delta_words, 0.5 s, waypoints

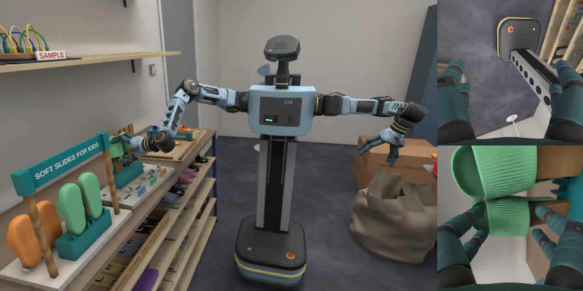R -419 407 1003, -92 25 31, 23 97 -12, 64, tips 19 -41 131, 19 40 131, -19 40 131, -19 -41 131. L 664 456 1007, -32 92 22, -92 -36 16, 112, tips 19 66 131, 19 -66 131, -19 -66 131, -19 66 131. Base. Camera 594, -1 37 93, 100 2 0

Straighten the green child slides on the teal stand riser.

R right 43 up 3 near 15 open 3t500499500i500502500m500502500r500498500 L right 0 tipaway 0 B500500500
